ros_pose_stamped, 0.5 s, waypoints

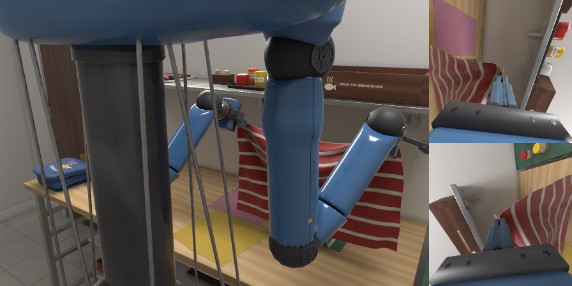R 503 -340 430, 89 0 -45, -45 5 -89, 2. L 525 124 430, 89 0 -45, 45 -6 89, 2. Base. Camera -498 -418 724, 80 51 -30, 53 -85 -2
right_pose: {position: {x: 0.5028, y: -0.3396, z: 0.4299}, orientation: {x: -0.589, y: 0.616, z: -0.360, w: 0.379}}
right_gripper: {position: 0.0024}
left_pose: {position: {x: 0.5246, y: 0.1237, z: 0.4301}, orientation: {x: 0.619, y: 0.586, z: 0.379, w: 0.359}}
left_gripper: {position: 0.0021}
base: {forward: 0.0000, left: 0.0000, turn_left: 0.000}

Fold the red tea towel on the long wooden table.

right_pose: {position: {x: 0.5024, y: -0.3379, z: 0.4307}, orientation: {x: -0.589, y: 0.616, z: -0.361, w: 0.379}}
right_gripper: {position: 0.0008}
left_pose: {position: {x: 0.5243, y: 0.1255, z: 0.4301}, orientation: {x: 0.619, y: 0.586, z: 0.379, w: 0.360}}
left_gripper: {position: 0.0041}
base: {forward: -0.0170, left: 0.1041, turn_left: 0.000}
